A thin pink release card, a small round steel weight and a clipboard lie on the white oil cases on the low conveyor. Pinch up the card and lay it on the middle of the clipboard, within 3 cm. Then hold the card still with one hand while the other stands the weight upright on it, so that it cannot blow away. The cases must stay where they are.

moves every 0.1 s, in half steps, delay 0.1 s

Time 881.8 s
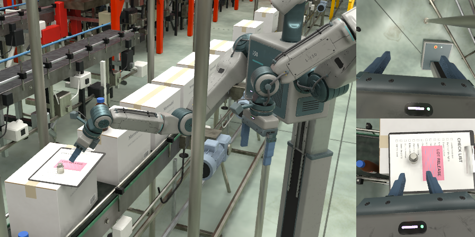C523 R406713649447583517518492598045e513688683 L558655546495600501462497592110e638550548

R485436537541476517500 L512504475500520528492
R477428546541476517500 L504504478498520528500
R472420552541476517497 L496504478498522526481
R472416556541476515500 L492504476498524526500
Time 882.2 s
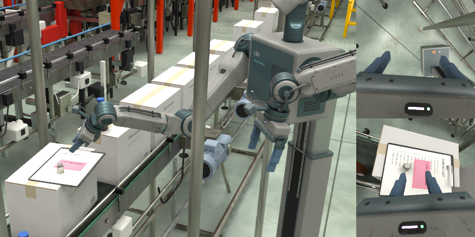C523 R404701654435571528506468595039e515689682 L561656540477597504475491596110e662580532

R474416556539476517500 L490506475498524526470
R484426551539476517500 L484504475498522524500
R491438545539474517497 L477504480498522522488e500714470
R505464538539474517500 L467500488498522522500e467694480
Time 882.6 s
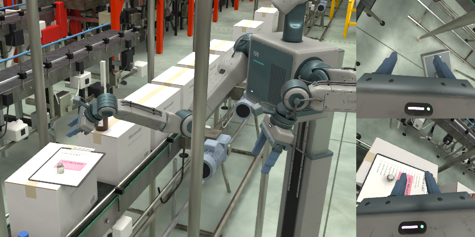C523 R400688663425558533497448585036e515692685 L558657536464593507490489599070e668615525

R514490533539476517500 L456496501498522522487e439702488
R530518522539476517500 L442490506500522522500
R541538511539476517500 L432484507500524524496
R550560502541476517500 L422482505502526524500
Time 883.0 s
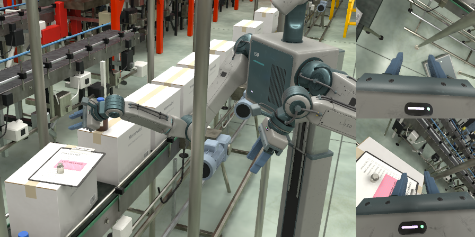C523 R401686667417545533492432573036e521698687 L552657535455589511502489599055e661639523

R556574500541478517500 L414478504500526522500
R560586496541478515500 L406478503500528522500
R564594494541478515500 L400476501499528520500
R564600492541476515500 L398478499499528520500
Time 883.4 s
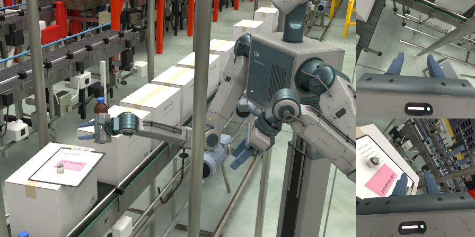C523 R410698667409529530490416553036e537709690 L539654535446582519519490598051e639665525

R563602490541476515500 L400478501499530518500
R561600488541476515500 L400480503497530518500
R557598486541476513500 L402480507497530516500
R547594487541476513500 L406484509495528516500
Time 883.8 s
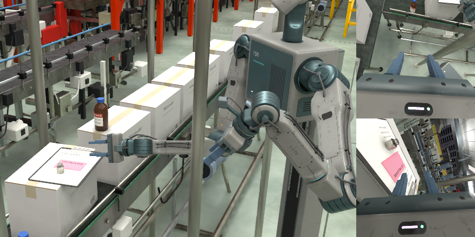C523 R421716665403513521493404528036e556718695 L520651534442576530538493592051e608677533

R537586487539478513500 L415486512495526514500
R522566492533480512500 L431488513495522510500
R512544495527484510500 L445488514497518508500
R502522498517490507500 L467490510
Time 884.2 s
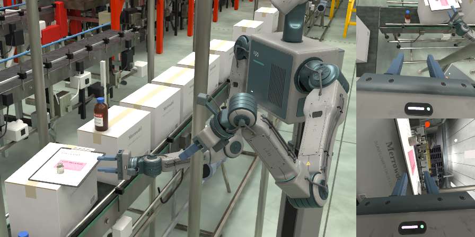C523 R427729662401504512497400508036e561721698 L507649535441572536550498586051e595677538

L484494507
hold
hold
hold
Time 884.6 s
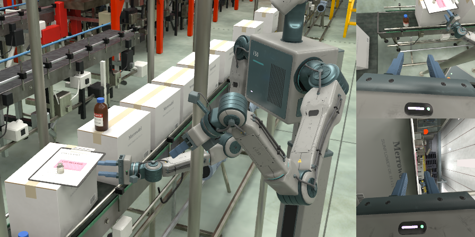C523 R427732662400500508500400501036e561721700 L503648536441571538554500584051e589677540

hold
hold
hold
L502494506
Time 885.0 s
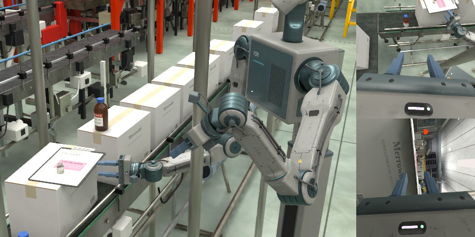C523 R427732662400500508500400501036e561721700 L503649536441571538554500584051e589677540

hold
hold
hold
hold
R484498503500500500496
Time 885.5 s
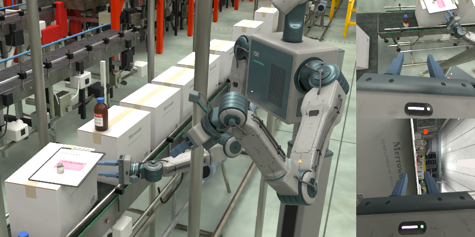C523 R427732662400500508500400501036e561721700 L503648537441571538554500584051e589677540

R466498504500500500492
R446498508
R436498508502498500489
R434498509
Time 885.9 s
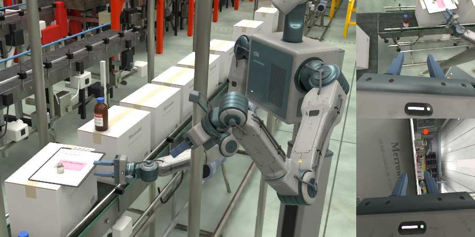C523 R420732662400500508500400500025e554720701 L503648537441571538554500584051e589677540

R440498508
R452498505
R464498505
R478498504
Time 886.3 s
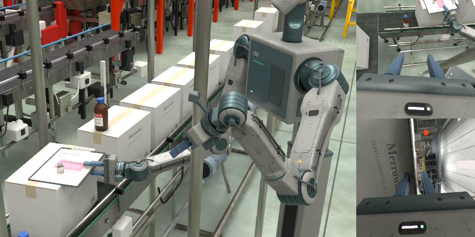C523 R412733663400500507500400499025e547717701 L503648537441571538554500584051e589677540

R488496503500500500475
R496496502
hold
R500494502
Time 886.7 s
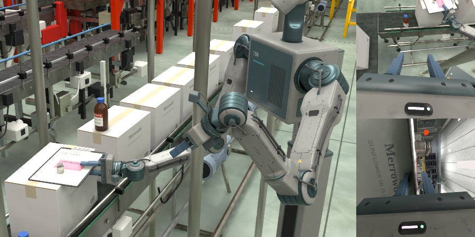C523 R409732663400500507500400499025e543716701 L503648537441571538554500584051e589677540

hold
hold
hold
hold
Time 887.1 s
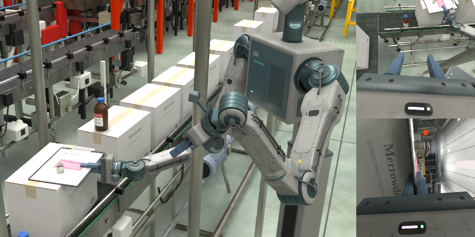C523 R409732663400500507500400500005e543716701 L503648537441571538554500584051e589677540

hold
hold
R500484504500500500500 L502494506
R500472504498500502500
R502460504 L501492508500500502500
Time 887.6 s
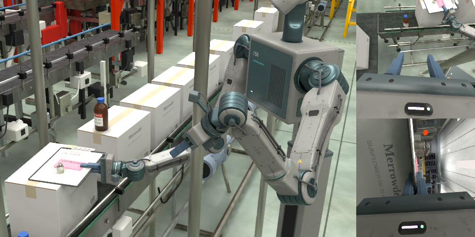C523 R409732663400500507500400500005e543716701 L503648537441571538554500584051e589677540

R506452502 L503492508
R516454499500494504500 L503492508498500502500
R528456492500488506500 L503492508
R531450486500482506500 L500496506
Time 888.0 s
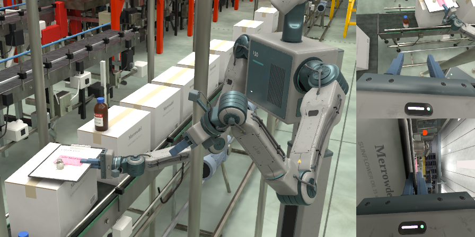C523 R410726663400500506500400500005e547718702 L502647537441571538554501584051e589677540

R530438476500478504500 L498496506
R520424469500478502500 L498500506
R511412459498478504500 L496500506
R501402454498478504500 L496502504
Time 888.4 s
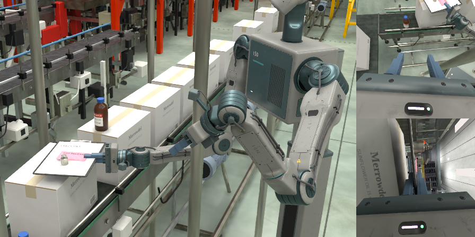C523 R414717658400500493500400500005e551719702 L502647538441571538554501584051e588677541

R494396448498478504500 L496502504
R490394445500478504500 L496500506
R492396438500478504500 L496500506
R496400436498478504500 L495500508
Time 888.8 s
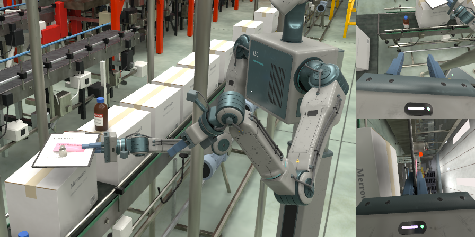C523 R413703650402499483501400500005e548718700 L501648538441571538554501584051e588677542

R501404432498476502500 L494502506
R509410427498474502500 L493502509
R517416423498470504500 L493504509
R526426416498466504500 L493504509
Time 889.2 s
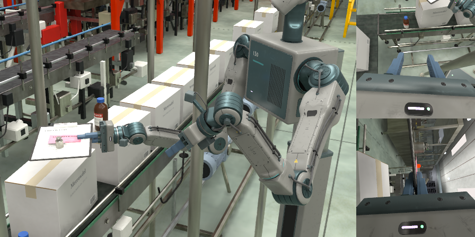C523 R413689639405500469500400500005e544714694 L500649539441571538554501584051e587678543

R534434411498462504500 L493504509
R543442405498458502500 L493502509
R549448400498456502500 L493504509
R555456400498454502500 L491504509
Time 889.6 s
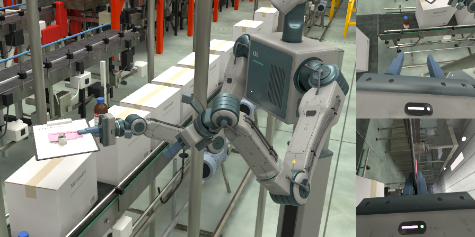C523 R417678624413500450500400500005e541711688 L498650540441571538554501584051e585679544

R557460400498452504500 L491504511
R559464402498452502500 L491504511
R562470405498452502500 L491504511
R564474409498452502500 L491504511
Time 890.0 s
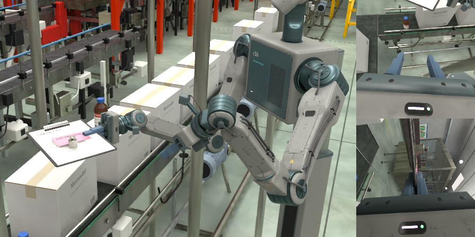C523 R426672607429500429501400500005e540708683 L496652541441571538554501584051e584680546

R566480413498452502500 L491504511
R566484417496452500500 L493504509
R569488421498452500500 L493504509
R571494425498452500500 L493502509
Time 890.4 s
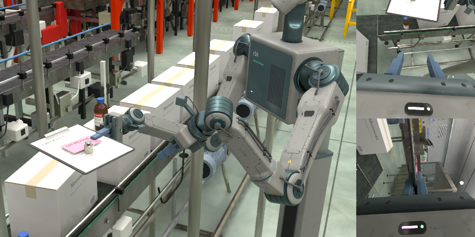C523 R437669590454500411501400500005e536703678 L494653542441571538554501584051e582681547

R573496427498452500500 L493502511
R573500431498452498500 L495502510
R574502435498452498500 L495502508
R572506441498454498500 L495502508
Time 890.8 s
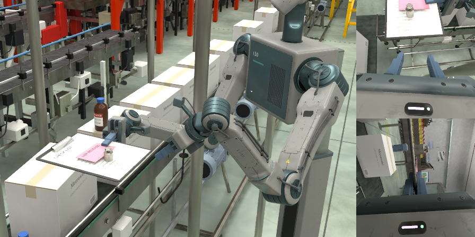C523 R447669579477500403501400500005e534700675 L493654543441571538554501584051e581681548

R570506447498456500500 L495500508
R563506455498462500500 L497500508
R555506462498466500500 L497500508502502500500
R546504471498474498500 L497500508
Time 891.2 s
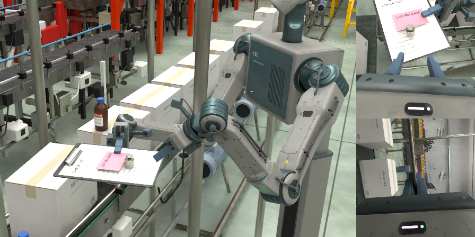C523 R458670569502500400501400500005e531695671 L491655543441571538554501584051e580682549

R538502477498480498500
R525500488498488498500 L498498506
hold
hold
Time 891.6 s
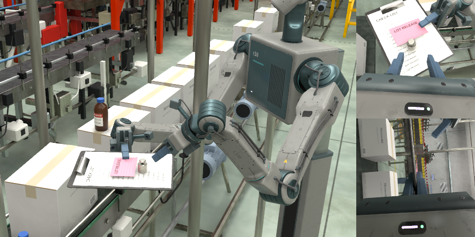C523 R465672564516500401500400500005e530692669 L491656544441571539555500583051e579682550

R502494504496498498500
hold
R502494504
hold
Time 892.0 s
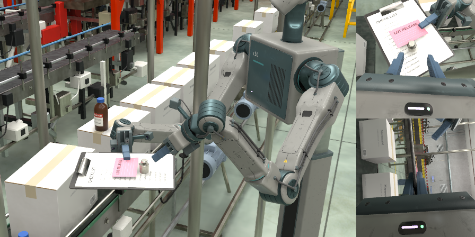C523 R465672564517500401500400500005e529691669 L490656544441571539555500583051e579682550

hold
hold
R504492506 L504494504
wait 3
L491506509
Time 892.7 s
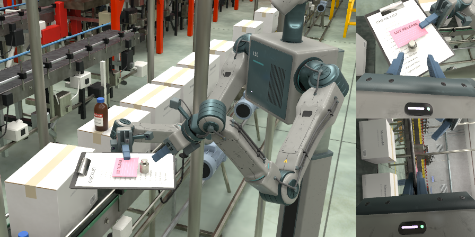C523 R465671564517500401500400500005e529692669 L491655544441571539555500583051e579682550

L479518514498498500500
L463532519
L453540521
L452542523
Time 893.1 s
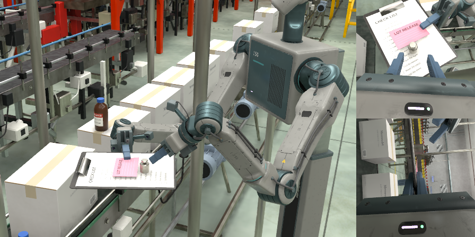C523 R465671564517500401500400500005e529692669 L488658545441571538555500584051e578683553

L456540523
L465534520
L475528518
L485516513
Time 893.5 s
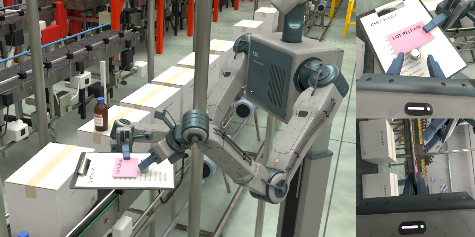C523 R465671564517500401500400500005e529692669 L479666549441571538554500584051e573686560

hold
hold
L502496504500500500460
L502496504500500500460
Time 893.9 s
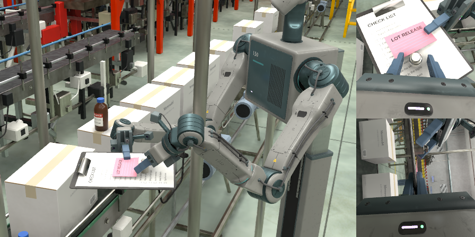C523 R465671564517500401500400500005e529692669 L478668549441571538554500584051e572687561

L502496504500500500460
hold
L502496504500500500460
R502494504496500498500 L502496504500500500473
hold
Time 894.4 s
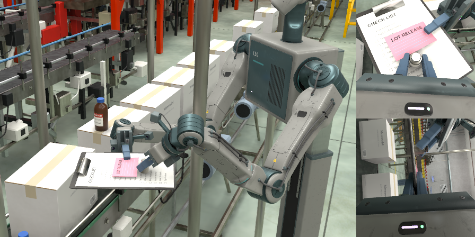C523 R465671564517500401500400500005e529692669 L478668549441571538554500584026e572687561

hold
hold
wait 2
L500482504
L496470506498500500500
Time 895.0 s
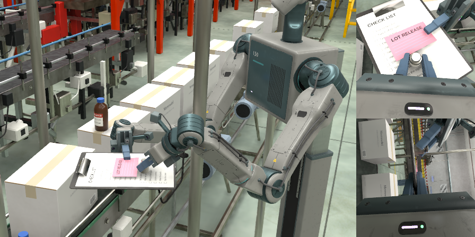C523 R465672564517499401499400501005e529692669 L478668549441571538554500584026e572687561

L480462507
R502498504500500502500 L465466511
R502496504 L451476513
L445486514
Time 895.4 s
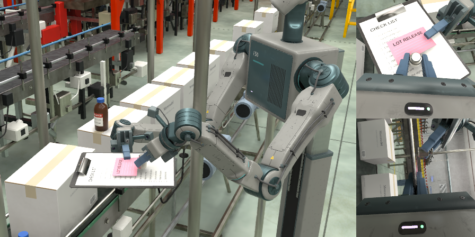C523 R465671564517499401499400501005e529692669 L475664550441571538554500584026e568684561

L447500514
L455510511
L471520510
L484522507500498500525
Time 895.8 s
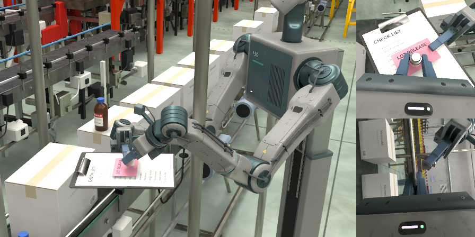C523 R465671564517499401500400501005e529692669 L465665552441571538555500584026e561680566

L496516504
L500508504500500500500
L502500504
hold
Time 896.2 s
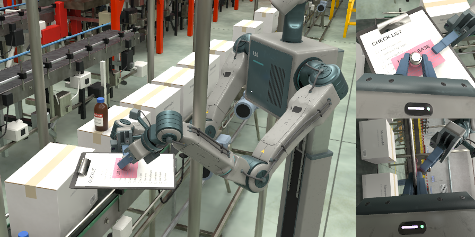C523 R465672564517500401500400500005e529692669 L464667552441571538554500584035e561681567

hold
hold
hold
L512482497
L521468490
